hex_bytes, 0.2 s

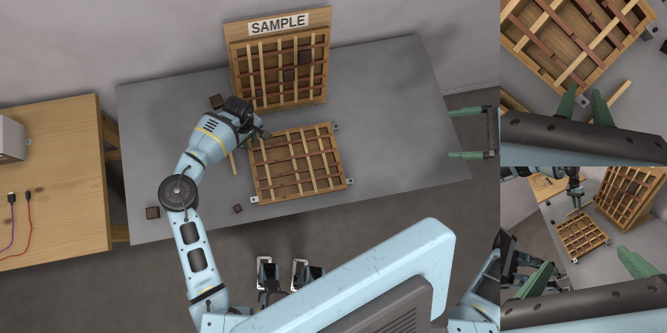R 545 763 263, -81 58 11, 16 3 99, 110. L 1 1023 318, 17 97 -19, -74 0 -67, 27. Base. Camera 1113, 0 98 22, 100 0 0

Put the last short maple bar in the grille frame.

8008008008008008000006A28FF7D97846C4A4DC16800800800
